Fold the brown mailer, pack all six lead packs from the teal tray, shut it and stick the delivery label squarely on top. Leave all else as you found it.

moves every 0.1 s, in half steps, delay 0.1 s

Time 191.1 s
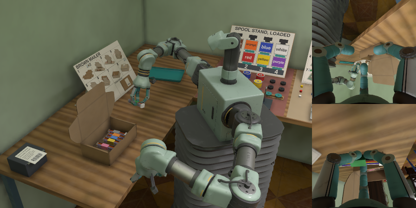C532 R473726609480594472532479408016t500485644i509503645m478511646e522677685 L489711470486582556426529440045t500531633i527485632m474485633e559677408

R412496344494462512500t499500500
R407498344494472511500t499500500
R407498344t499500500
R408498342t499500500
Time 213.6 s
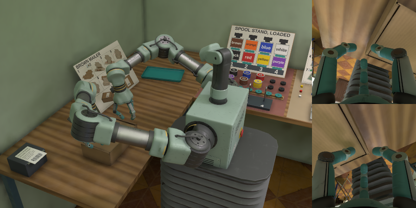C532 R464721577519598502597481513041t500471646i524514646m475515645e510648615 L431721523510598484461518590036t500525646i523487647m477487647e443656464

R461482518504542513500t500499501i502501502m499501502 L424506456574552509500t500489496i486508494m514508494
R452484518503548515500t500503499i496498499m504498499 L426504455576552519500t500497499i497502499m504502499
R450486519502550517500t500498501i503502501m498501501 L428504456574546531500t500493497i491505496m509505496
R450488519502552517500 L429504459573538547500t500505502i506497503m494496503
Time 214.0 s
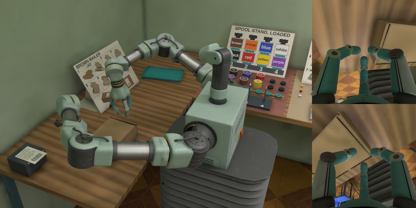C532 R458718580512599500599488491035t500474646i521512646m478513646e511648616 L418722517506598520487481597017t500518644i514492643m486492643e444665441

R452488518503548515500 L433508461573532556500
R458488516504542513500 L433508461572530562500m493496503
R467490512503534511500 L433510461569528563500
R480494508503522508500 L435510464564524558500
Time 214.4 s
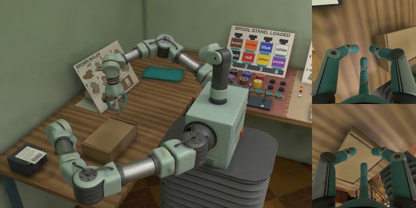C532 R449717583504600499593496464039t500472647i523514647m476513646e510648615 L405723511489580558518444581028t500522646i519489646m481489646e451679418

L439510470560522554500
L442512477556520549500
L444518487552518547500
L447526493550518546500
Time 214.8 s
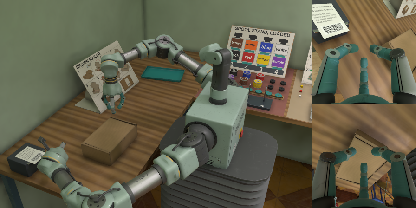C532 R446716584500600500589500455039t500472647i524514647m476514646e510649615 L394724507478550584548430553029t500523646i520489646m480488646e459693409

L446532504546516542500
L445540514536512535500
L454534519525508522500
L474522516
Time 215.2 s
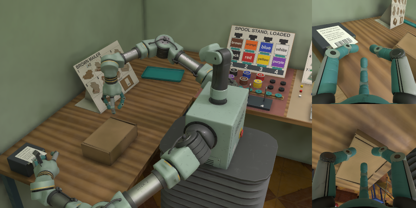C532 R446716584500600500589500455039t500472647i524514647m476514646e510649615 L385728506478521595568433530029t500523646i520489646m480488646e459710415

hold
L503498504
hold
hold
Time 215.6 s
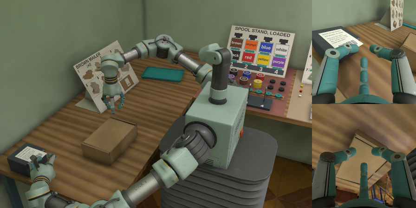C532 R446716584500600500589500455039t500472647i524514647m476514646e510649615 L381731508479515597571435525029t500523646i520489646m480488646e457715421

R502498501
hold
R501498503 L503496504
L501494503
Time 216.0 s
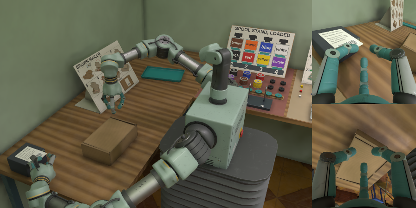C532 R446716584500600500589500455039t500472647i524514647m476514646e510649615 L381731508479515597571435525029t500523646i520489646m480488646e457715421

R503498504
L501496503
hold
hold
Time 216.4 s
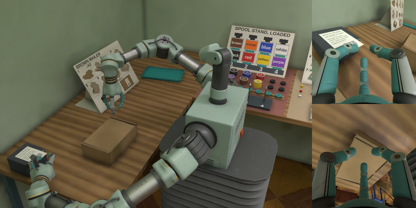C532 R446716584500600500589500455039t500472647i524514647m476514646e510649615 L381731508479515597571435525029t500523646i520489646m480488646e457715422

hold
L491500504
L477504510
L459508517
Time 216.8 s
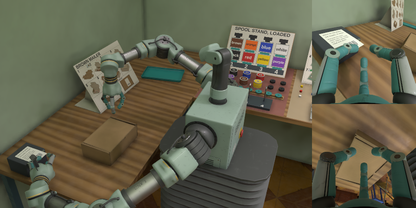C532 R446716584500600500589500455039t500472647i524514647m476514646e510649615 L380732509479515597571435525029t500523646i520489646m480488646e457715422

R502498501 L451506520
L455504522
L464498517t500497500i497501500m503502500
L480498512t500496500i496502500m504502500
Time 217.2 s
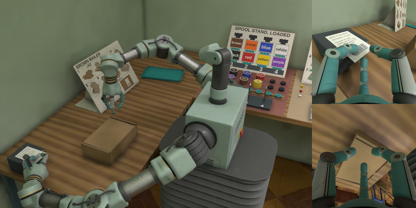C532 R446716584500600500589500455039t500472647i524514647m476514646e510649615 L372733512480514597571435525029t500522646i520489646m480488646e452714433

L493500505t500496500m504502500
Lt500496500i496502500m504502500
Lt500496500i496502500m504502500
Lt500496500i496502500m504502500
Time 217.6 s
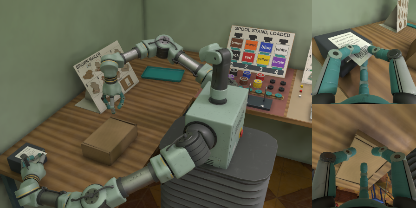C532 R446716584500600500589500455039t500472647i524514647m476514646e510649615 L370734513479515597571435525019t500517646i515491646m485491646e450714438

Lt500496500i496502500m504503500
Lt500496500i496502500m504503500
Lt500496500i496502500m504503500
Lt500496500i495503500m504502500
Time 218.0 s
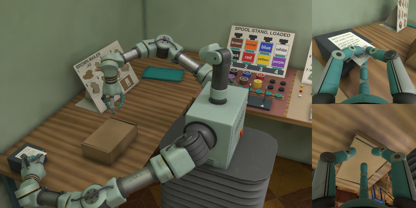C532 R446716584500600500589500455039t500472647i524514647m476514646e510649614 L369734513479515597571435525009t500512646i511494647m489494647e450714438

Lt500496501i495503500m505502500
Lt500496500i494503499m505502499
Lt500495500i494502499m505503499
L507496504t500496498i493502496m506503496
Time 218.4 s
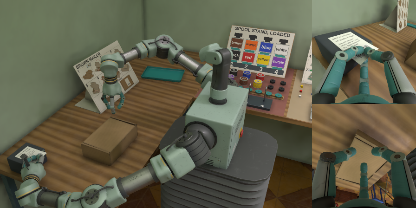C532 R446716584500600500589500455039t500472647i524514647m476514646e510649614 L370734513479515597571435525002t500508647i509497648m491495648e450714438

Lt500493495i488505492m512506492
Lt500492494i486506491m514508491
Lt500494496i489505493m510507493
Li489505494m510507494
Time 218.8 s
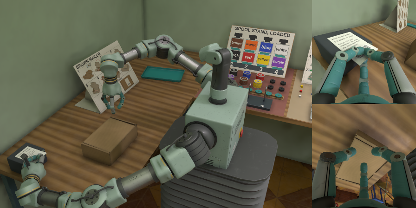C532 R446716584500600500589500455039t500472647i524514647m476514646e510649614 L370734513479515597571435525000t500507646i507497646m493495646e450714437

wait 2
L504478500498500499500
L502458501496500495500t500493497i488505494
L501430503494500490500t500492496i487506493m511508493
L500414504493500487500t500493497i489505494m510507494
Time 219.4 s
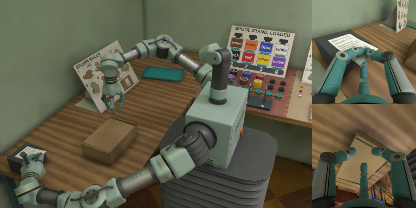C532 R446716584500600500589500455039t500472647i524514647m476514646e510649615 L369731513480516597570434526000t500507646i507497647m493495647e450713436

L508414506493500487500
L521428511495502488500
L544450516495500488500
L568466522495502488500e515478449
